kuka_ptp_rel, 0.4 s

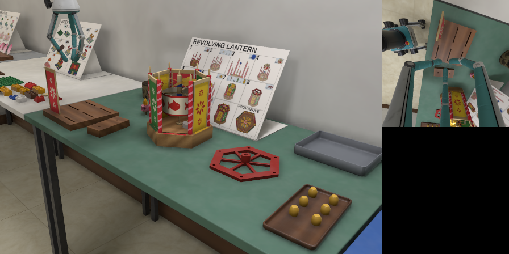R joints 95 43 -86 123 94 -94 119, 499 -113 222, 0 0 -100, 79 -62 0, 21, tips 0 -17 200, 15 8 200, -15 8 199. Torso joints 330. Base. Camera -477 -921 448, 87 34 -36, 37 -93 1

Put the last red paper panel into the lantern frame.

PTP_REL {A1 -0.88, A2 -8.65, A3 -1.20, A4 -3.65, A5 -1.72, A6 1.47, A7 -4.46}
GRIP(21.0)
SET_torso({t1 -0.9})
